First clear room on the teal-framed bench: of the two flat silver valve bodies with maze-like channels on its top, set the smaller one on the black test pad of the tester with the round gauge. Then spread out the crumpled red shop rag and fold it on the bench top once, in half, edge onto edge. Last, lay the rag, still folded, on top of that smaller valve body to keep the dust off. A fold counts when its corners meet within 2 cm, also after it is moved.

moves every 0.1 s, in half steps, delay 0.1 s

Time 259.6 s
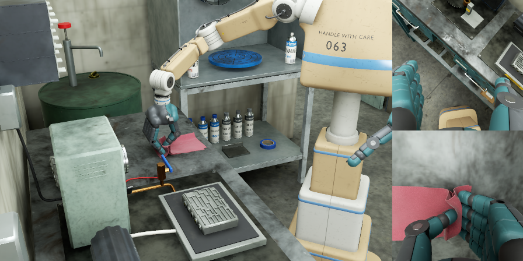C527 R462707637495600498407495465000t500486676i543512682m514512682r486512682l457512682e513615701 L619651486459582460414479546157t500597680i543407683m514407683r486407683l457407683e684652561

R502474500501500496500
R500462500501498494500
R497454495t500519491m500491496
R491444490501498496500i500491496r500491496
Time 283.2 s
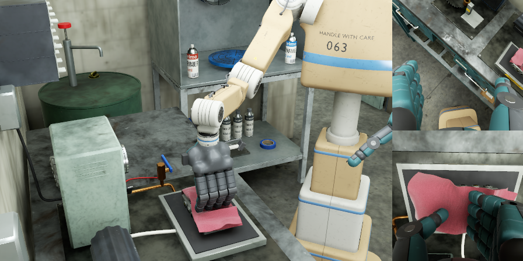C527 R504690521500600501536501407042t500466680i543533683m514533683r486533683l457533683e537626597 L619651486459582460414479546157t500597680i543407683m514407683r486407683l457407683e683653561

R500502512t500486500i500512500m500512500r500508500l500512500
R500504510t500491500i500507500m500507500r500503500l500507500
R501504508t500486500i500512500m500512500r500508500l500512500
R503502509i500508500m500508500r500505500l500508500
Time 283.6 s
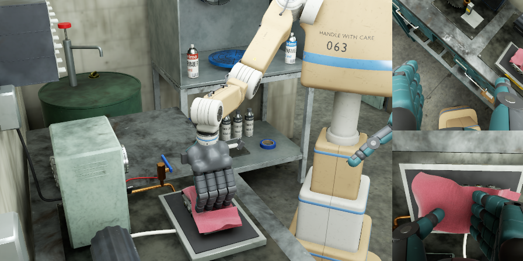C527 R503690522500600501536501407059t500456680i543542683m514542683r486542683l457542683e537627598 L619651486459582460414479546157t500597680i543407683m514407683r486407683l457407683e683653561

R502502511t500485500i500514500m500514500r500510500l500514500
R500502510t500488499i500510500m500510500r500507500l500510500
R501502508500500500500t500487499i500513500m500513500r500509500l500513500
R503502509t500488498i500512499m500512499r500508499l500512499
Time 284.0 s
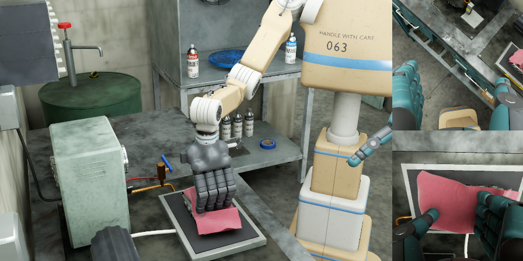C527 R503690524500600501536501407081t500445680i543552683m514552683r486552683l457552683e536628599 L619651486459582460414479546157t500597680i543407683m514407683r486407683l457407683e683653561

R502502511t500490499
R503502509t500501500i500502500m500502500r500501500l500502500
Rt500514501i500493501m500493501r500492501l500493501
Rt500526499i500487500m500487500r500487500l500487500
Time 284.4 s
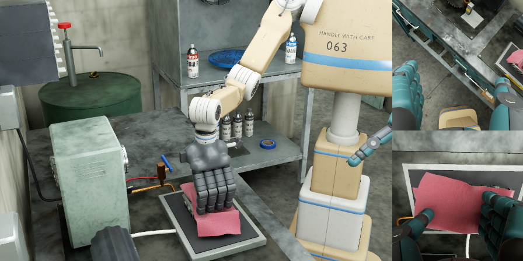C527 R503690525500600500536500407098t500436679i543560683m514560683r486560683l457560683e536629601 L619651486459582460414479546157t500597680i543407683m514407683r486407683l457407683e683653561

R503502505t500535496i500483500m500483500r500483500l500483500
Ri500486499m500486499r500486499l500486499
Rt500519497i500488499m500488499r500488499l500488499
Rt500509500i500490500m500490500r500490500l500490500
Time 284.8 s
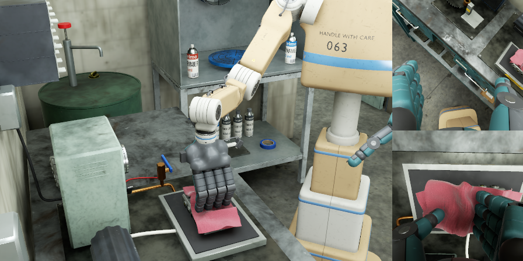C527 R503690524500600500536500407057t500462678i543546683m514546683r486546683l457546683e536629600 L619651486459582460414479546157t500597680i543407683m514407683r486407683l457407683e683653561

Rt500484503i500503501m500503501r500503501l500503501
Rt500476503i500513501m500513501r500513501l500513501
Rt500474503i500520501m500520501r500520501l500520501
Ri500518500m500518500r500518500l500518500
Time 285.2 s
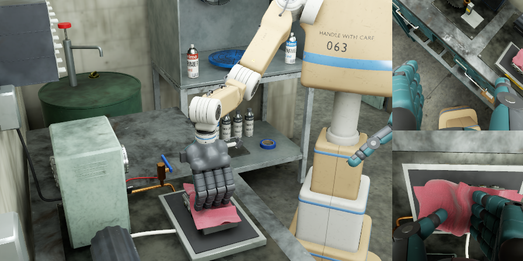C527 R503690525500600500536500407064t500456679i543546683m514546683r486546683l457546683e536629601 L619651486459582460414479546157t500597680i543407683m514407683r486407683l457407683e683653561

Ri500514500m500514500r500514500l500514500
hold
Rt500495500i500505500m500505500r500505500l500505500
R503502505t500494500i500502500m500502500r500497500l500502500
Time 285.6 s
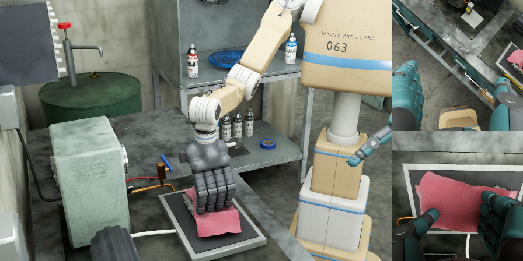C527 R503690525500600500536500407088t500446680i543560683m514560683r486560683l457560683e536629601 L619651486459582460414479546157t500597680i543407683m514407683r486407683l457407683e683653561

Ri500499500m500499500r500494500l500499500
Rt500493500
Ri500498500m500498500l500498500
Rt500493500i500498500m500498500l500498500
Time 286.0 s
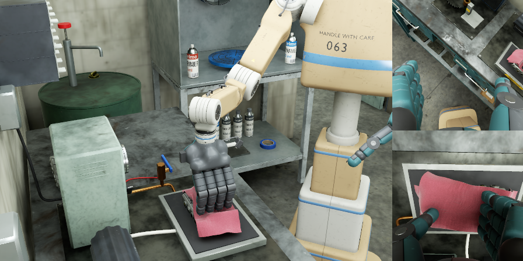C527 R503690524500600500536500407088t500445680i543559683m514559683r486559683l457559683e536629600 L619651486459582460414479546157t500597680i543407683m514407683r486407683l457407683e683653561

Ri500498500m500498500r500496500l500498500
Ri500498500m500498500l500498500
Ri500498500m500498500l500498500
hold
hold
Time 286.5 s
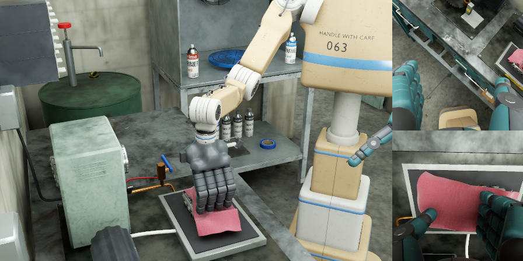C527 R503690524500600500536500407088t500441681i543555683m514555683r486555683l457555683e536629601 L619651486459582460414479546157t500597680i543407683m514407683r486407683l457407683e683653561

Rt500496499i500501500m500501500r500501500l500501500
R501500506498500500500
R501496508492500497500i500501501m500501501l500501501
R501494508487500496500
R501494508485500493500t500498500
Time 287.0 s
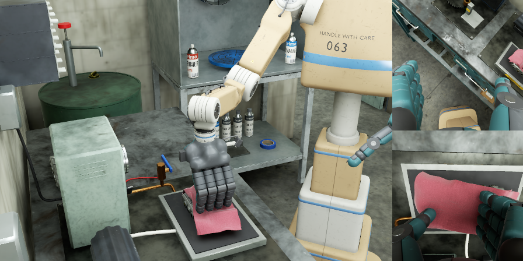C527 R503689525501600496536496407091t500439680i543556684m514556684r486556684l457556684e535631602 L619651486459582460414479546157t500597680i543407683m514407683r486407683l457407683e683653561

R497498506487500494500t500499500
R491502503490500496500t500500501
R488504502492500497500t500501501
R488504500
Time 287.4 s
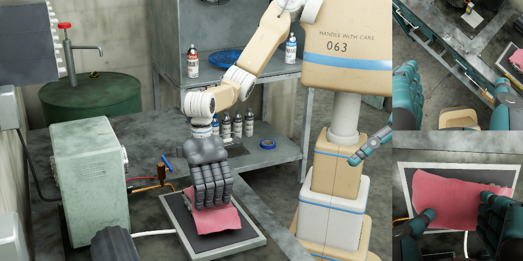C527 R501688525504599489536488407092t500438680i543556684m514556684r486556684l457556684e532632607 L619651486459582460414479546157t500597680i543407683m514407683r486407683l457407683e683652561

R488504500t500502501
R488502500496500499500t500503501
R486502500
R488500500t500503501
